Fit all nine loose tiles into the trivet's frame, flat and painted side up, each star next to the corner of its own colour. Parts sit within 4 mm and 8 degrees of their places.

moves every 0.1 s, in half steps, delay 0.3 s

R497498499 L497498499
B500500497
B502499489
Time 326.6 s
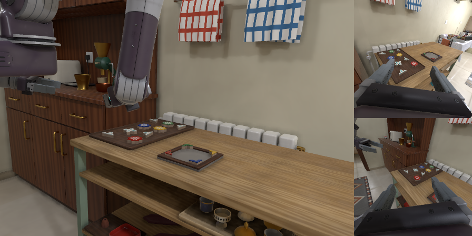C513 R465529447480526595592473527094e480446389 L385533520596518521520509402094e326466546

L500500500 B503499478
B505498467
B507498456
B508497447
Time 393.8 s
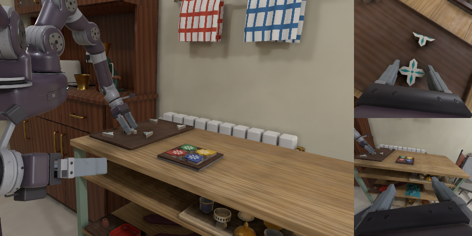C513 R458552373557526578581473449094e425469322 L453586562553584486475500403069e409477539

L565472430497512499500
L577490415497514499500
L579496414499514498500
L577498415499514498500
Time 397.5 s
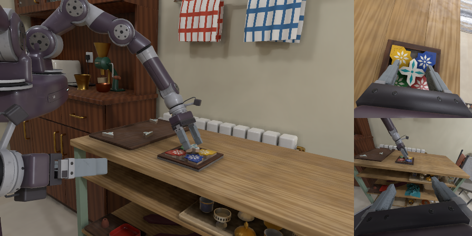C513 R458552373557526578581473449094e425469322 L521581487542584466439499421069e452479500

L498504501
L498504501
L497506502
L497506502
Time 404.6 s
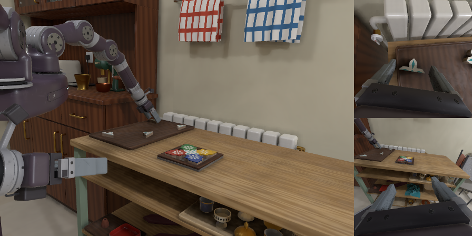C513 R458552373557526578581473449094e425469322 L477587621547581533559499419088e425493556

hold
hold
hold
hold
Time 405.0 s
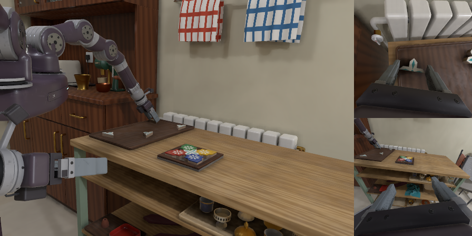C513 R458552373557526578581473449094e425469322 L476587621548581534559500419068e424493556

L500486500
L501472497
L502450487500502500500
L504440472498506501500
L513448441498518501500
L522472409498528501500
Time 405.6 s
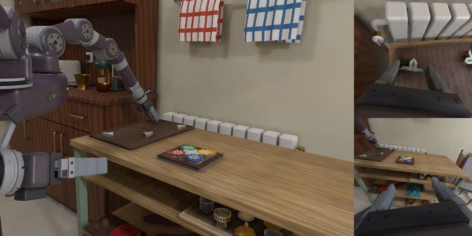C513 R458552373557526578581473449094e425469322 L477585621548581534559500419068e424491556

L528488392500534500500
L527496387498538501500
L527500387498538501500
L527502387498538501500
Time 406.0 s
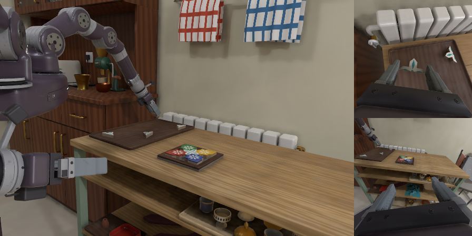C513 R458552373557526578581473449094e425469322 L479575610551581529550500413068e424479551

L527502387497538499500
Re500498500 L526500388497538499500e506494456
L525500387497538499500
L525500387498538501500
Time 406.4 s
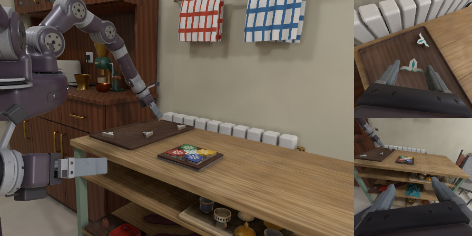C513 R458552373557526578581473449094e425469322 L485575587556581516526501403068e426475541

L526500386497538499500
L525500387497538499500
L525500387497538499500
L523500388500538500500
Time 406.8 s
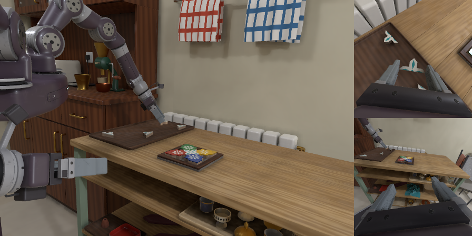C513 R458552373557526578581473449094e425469322 L490575564558582500500500400068e427474533

L523500388500538500500
L522500386497538499500
L523498388497536499500
L522500390497536499500
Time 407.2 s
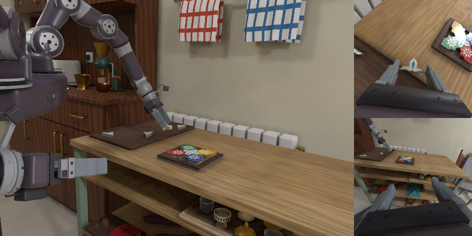C513 R458552373557526578581473449094e425469322 L496575541556582485474500403068e431472524

L522502393497534499500
L518508402497528499500
L512516424499518498500
L508524448499510498500
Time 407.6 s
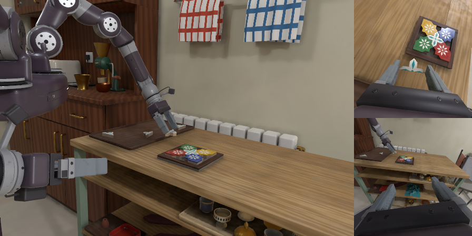C513 R458552373557526578581473449094e425469322 L501575518550582471450499413068e436471516

L505520474
L499512491
L498502501500500500500
hold
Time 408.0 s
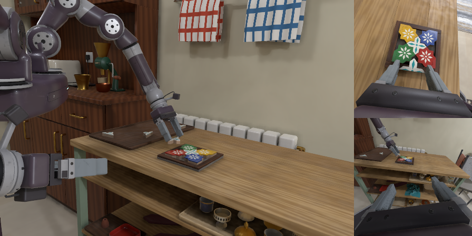C513 R458552373557526578581473449094e425469322 L504579502546581464438499421068e441474510

hold
hold
hold
hold
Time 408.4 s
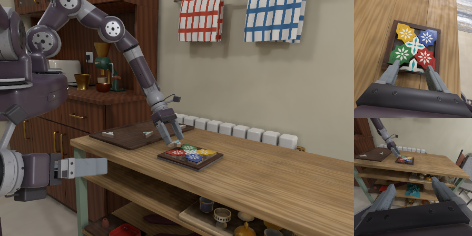C513 R458552373557526578581473449094e425469322 L504580501545581463438499422068e441476509

hold
hold
L498498504
hold
hold
L498500501
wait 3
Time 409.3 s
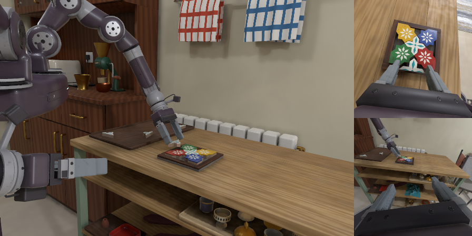C513 R458552373557526578581473449094e425469322 L504580501545581463438499422068e441476509

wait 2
L497506499
L497514499
L499516498
L503512498499500498500
L505506497
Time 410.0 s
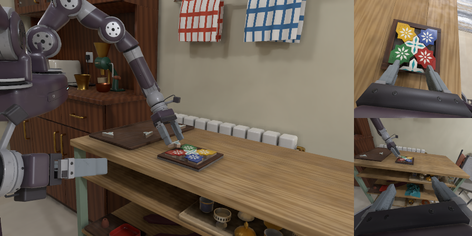C513 R458552373557526578581473449094e425469322 L504581501545581463438499422068e441476509

L507502496
L507500493
L507498493
L507496496
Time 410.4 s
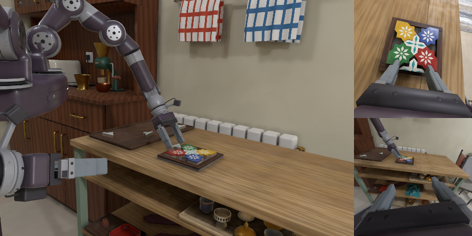C513 R458552373557526578581473449094e425469322 L505584500545581463438499422068e442479509

L505498497
L502500499
hold
L498500501
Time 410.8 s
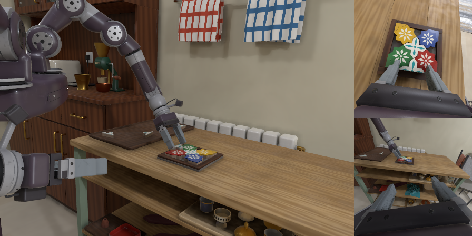C513 R458552373557526578581473449094e425469322 L507584499545581463438499422068e443480508

hold
hold
hold
L498498501500500500513
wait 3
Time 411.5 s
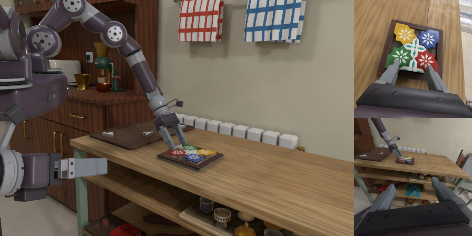C513 R458552373557526578581473449094e425469322 L507584498545581463438499422068e443480508

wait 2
L497484502
L493468504
L473458517500498500500
L449460531
